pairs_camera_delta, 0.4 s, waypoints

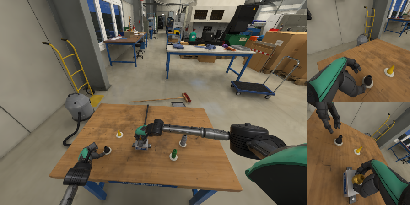R -76 239 664, -1 79 61, -79 -38 48, 22, tips 14 29 124, 24 66 125, 6 65 125, -10 40 58, -21 40 53. L -307 276 597, 27 28 92, 90 28 -35, 43, tips 15 -18 124, 24 -76 125, 7 -76 125, -10 -40 66, -22 -39 60. Camera 1416, 1 -79 -61

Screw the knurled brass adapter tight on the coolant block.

R: position x=-1 y=-1 z=+0 rotation rx=-0.1 ry=+16.0 rz=+12.8 grip=-15 thumb thumb_x=+4 thumb_y=+22 thumb_z=-7 index index_x=-1 index_y=-10 index_z=-3 middle middle_x=+0 middle_y=-10 middle_z=-4 ring ring_x=-1 ring_y=+1 ring_z=-2 little little_x=+0 little_y=+2 little_z=-2 | L: position x=+0 y=+0 z=+0 grip=+1 thumb thumb_x=+0 thumb_y=+0 thumb_z=+0 index index_x=+0 index_y=+0 index_z=+0 middle middle_x=+0 middle_y=+0 middle_z=+0 ring ring_x=+0 ring_y=+0 ring_z=+0 little little_x=+0 little_y=+0 little_z=+0
